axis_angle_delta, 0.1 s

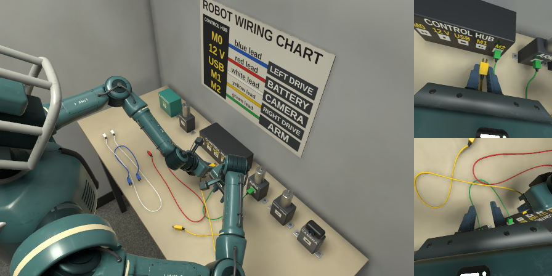R 498 -115 130, -2 27 -96, 0 96 27, 34. L 574 34 80, 70 -1 -71, 0 -100 1, 17. Base. Camera 123 -541 954, 43 57 -70, 80 -61 0

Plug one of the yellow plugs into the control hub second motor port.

right position: -0.1 -2.5 0.1; rotation: -1.00 0.01 0.00 12.5
left position: 2.1 0.9 -1.9; rotation: 0.85 -0.51 -0.11 0.7; gripper: 0.0
base: 0.0 0.0 0.0
